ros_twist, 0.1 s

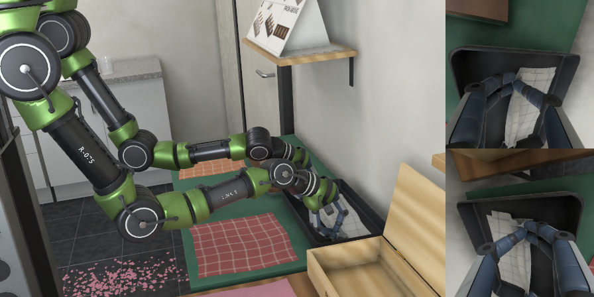R 705 -108 37, 37 0 -93, -93 1 -37, 0, tips 0 3 142, 12 15 146, -12 17 145. L 709 102 37, 37 0 -93, 93 2 37, 0, tips 0 -3 142, 12 -15 145, -12 -17 145. Base. Camera 308 -1084 695, 12 92 -37, 98 -17 -10

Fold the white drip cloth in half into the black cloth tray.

right_twist: {linear: {x: 0.000, y: 0.000, z: 0.000}, angular: {x: 0.00, y: 0.00, z: 0.00}}
right_gripper: {position: 0.000}
right_thumb: {thumb_x: 0.000, thumb_y: -0.025, thumb_z: 0.018}
right_index: {index_x: 0.000, index_y: 0.000, index_z: 0.000}
right_middle: {middle_x: 0.000, middle_y: 0.008, middle_z: 0.010}
left_twist: {linear: {x: 0.000, y: 0.000, z: 0.000}, angular: {x: 0.00, y: 0.00, z: 0.00}}
left_gripper: {position: 0.000}
left_thumb: {thumb_x: 0.000, thumb_y: 0.027, thumb_z: 0.016}
left_index: {index_x: 0.000, index_y: -0.015, index_z: 0.013}
left_middle: {middle_x: 0.000, middle_y: 0.000, middle_z: 0.000}
cmd_vel: {linear: {x: 0.000, y: 0.000}, angular: {z: 0.00}}
